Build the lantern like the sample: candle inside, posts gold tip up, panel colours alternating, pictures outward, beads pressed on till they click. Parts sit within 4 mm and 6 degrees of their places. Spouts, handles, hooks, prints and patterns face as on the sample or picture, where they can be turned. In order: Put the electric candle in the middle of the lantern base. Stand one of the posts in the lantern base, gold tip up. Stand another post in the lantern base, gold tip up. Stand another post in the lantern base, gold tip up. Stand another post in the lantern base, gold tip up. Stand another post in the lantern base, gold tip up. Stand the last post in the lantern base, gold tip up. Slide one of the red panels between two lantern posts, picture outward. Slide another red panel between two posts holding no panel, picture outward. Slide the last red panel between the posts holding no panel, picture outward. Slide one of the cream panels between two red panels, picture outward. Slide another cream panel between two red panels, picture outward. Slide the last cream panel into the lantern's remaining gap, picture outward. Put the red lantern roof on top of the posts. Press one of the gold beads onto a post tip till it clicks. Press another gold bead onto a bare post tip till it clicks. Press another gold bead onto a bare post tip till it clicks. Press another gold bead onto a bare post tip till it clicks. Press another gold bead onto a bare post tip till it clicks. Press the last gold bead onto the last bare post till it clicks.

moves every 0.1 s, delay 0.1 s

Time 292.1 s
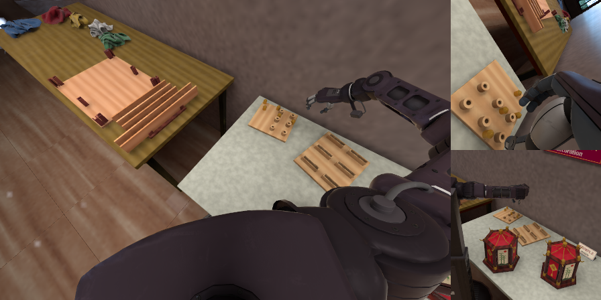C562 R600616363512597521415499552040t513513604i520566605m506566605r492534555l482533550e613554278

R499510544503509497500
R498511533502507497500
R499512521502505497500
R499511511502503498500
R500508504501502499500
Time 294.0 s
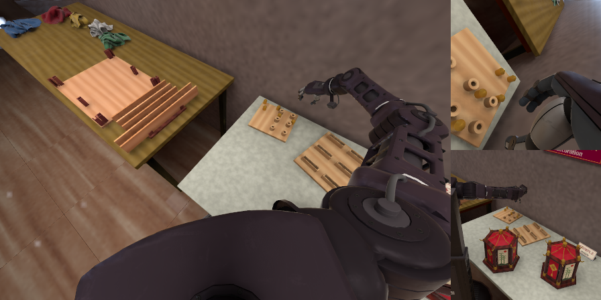C562 R600624381520595524423500563040t513513604i520566605m506566605r492534555l482533550e601565295

R499511499e500510501
R499518499e500519501
R500524499e499524501
R499528499e498527501
R499526499e498526501
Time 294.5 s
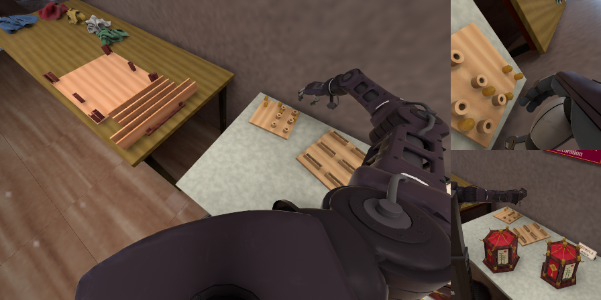C562 R600625381520595524423500563040t513513604i520566605m506566605r492534555l482533550e601563295

R499521499e499522501
R499518499e500520500
R499519499e500521500
R499521499e499523500
R499519499e499521500
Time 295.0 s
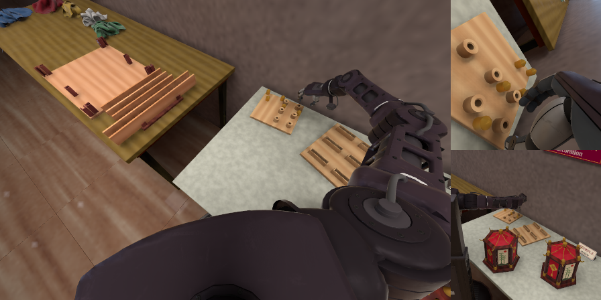C562 R600625381520595524423500563040t513513604i520566605m506566605r492534555l482533550e601564295

R499517499e500519501
R499514499e501517500
R499508499e502513499
hold
R499499499
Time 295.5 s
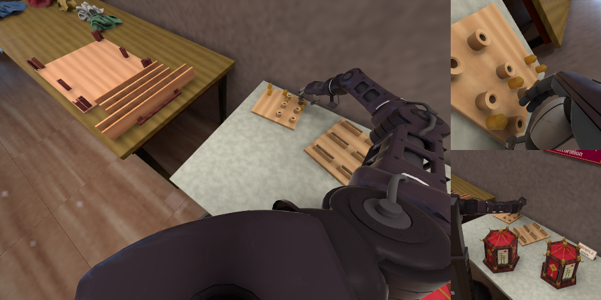C562 R600624381520595524423500563040t513513604i520566605m506566605r492534555l482533550e601564295

hold
hold
hold
R499505500500501500500t500505500i500495500m500496500
R499511500
R498517500t500505500i500495500m500496500
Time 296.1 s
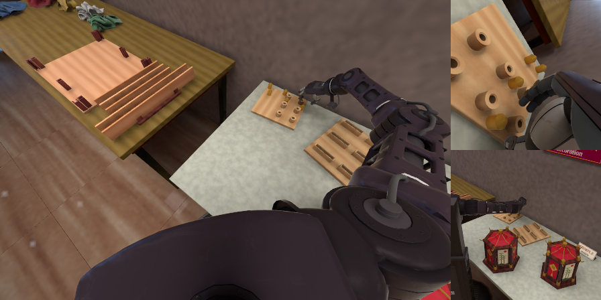C562 R600624381520595524423500564038t513514604i520564605m506565605r492534555l482533550e601565295

R498519499t500504500i500495500m500496500
R499516499t500504500i500495500m500496500
R499511499t500504500i500495500m500496500
R499507499t500504500i500495500m500496500
R499503499t500504500i500495500m500496501
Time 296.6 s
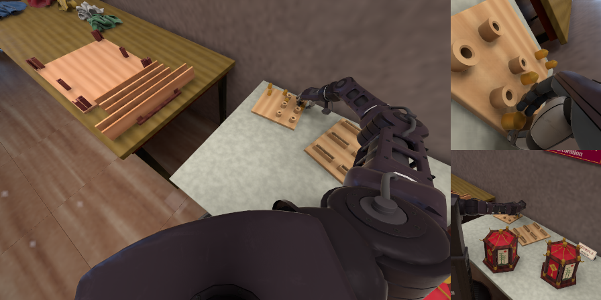C562 R600633382520595523423500564024t513521604i520556605m506558605r492534555l482533550e597569297

R499501499t500504500i500495500m500496501
Rt500499500i500498500m500495500
Ri500500499m500494500
Rm500494500
Rt500502500i500499500m500499500
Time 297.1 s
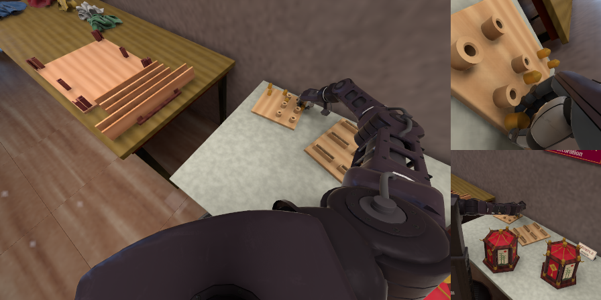C562 R600634382520595523423500564017t513522605i520552606m506551606r492534555l482533550e597570297

Rt500508499i499497500m500499499l500500499
Rt501512497i499494499m499497498r500500498l500500498
Rt501512497i499494498m499495497l501500498
Rt501509498i499495499r500500497l501500498
Rm500496498l501501498
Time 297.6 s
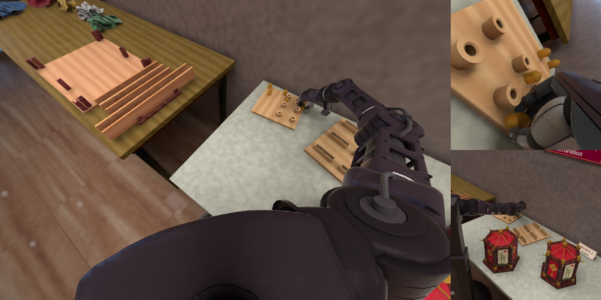C562 R600634382520595523423500564014t513524604i520551605m505550605r492534554l482533549e597570297

Rr500500498
R499497499i500495498r500500498l500500498
R499492499e500492501
R499484499r500500498l500500498e499484501
R499476499e499478500
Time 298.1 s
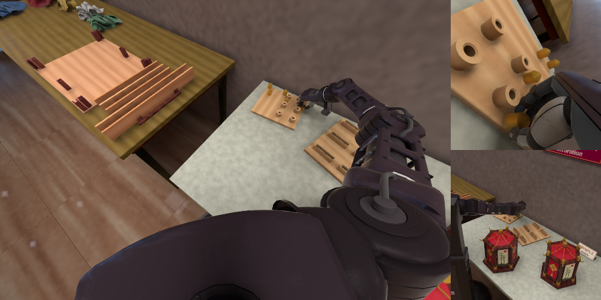C562 R600633381520595523423500564014t513523605i520551605m505550605r492534551l483533546e597569297

R498471499t500509498r499500498l500501498e501475499
R499471499e502474499
R499474499e501477500
R499478499r500501499l500501499e499479500
R499479498e499479500
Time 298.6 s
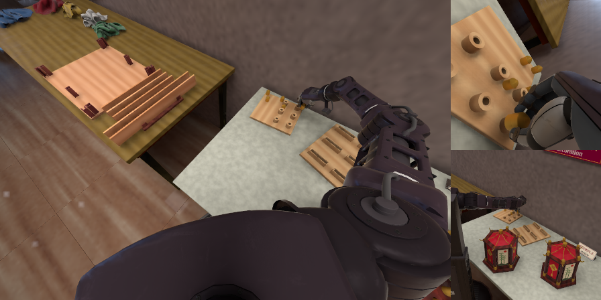C562 R600632382520595524423500564014t512523605i520551605m505550605r491534548l482534543e598568297

R499477499e499478500
R499477499e499478500
R499479499e498480501
R499485499t502509498r500501499e496484502
R499492499
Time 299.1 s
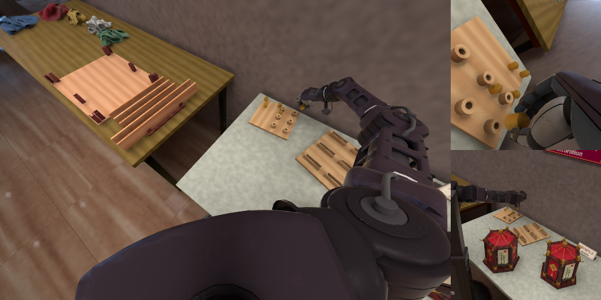C562 R600633382520595523423500564014t512523605i520551605m505550605r492535548l482535543e598569297

hold
hold
hold
hold
B499500499
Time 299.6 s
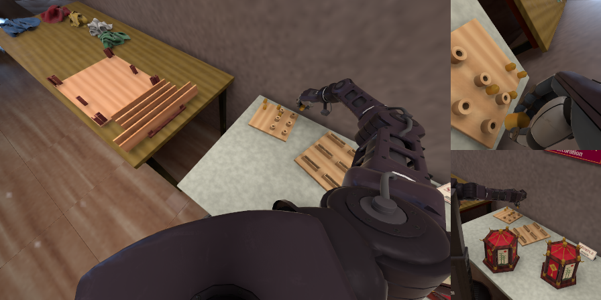C562 R600634382520595523423500564014t513523605i520551605m505550605r492535547l482535543e597570297

B497502491
B491504477
B485507461
B480509447
B477511437
